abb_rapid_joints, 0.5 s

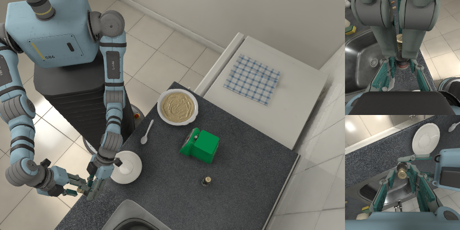R joints 75 -16 34 13 -97 -7, 576 3 210, 13 34 -93, -43 86 25, 36. L joints 37 -10 83 22 -81 -58, 580 32 148, 54 -53 -66, -82 -49 -28, 32. Torso joints 450. Camera 757 306 1106, -41 8 -91, 18 98 1
T_ROB_R: MoveAbsJ [74.7,-15.8,34.3,13.1,-96.9,-6.8], vmax, fine, tool0;
T_ROB_R: g_MoveTo 35.7;
T_ROB_L: MoveAbsJ [36.8,-9.8,83.1,22.3,-81.4,-58.4], vmax, fine, tool0;
T_ROB_L: g_MoveTo 31.8;
Set_torso [450.1];

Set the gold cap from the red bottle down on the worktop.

T_ROB_R: MoveAbsJ [75.5,-15.7,32.7,13.5,-96.3,-7.3], vmax, fine, tool0;
T_ROB_R: g_MoveTo 1.1;
T_ROB_L: MoveAbsJ [36.8,-9.8,83.2,22.3,-81.4,-58.4], vmax, fine, tool0;
T_ROB_L: g_MoveTo 0.0;
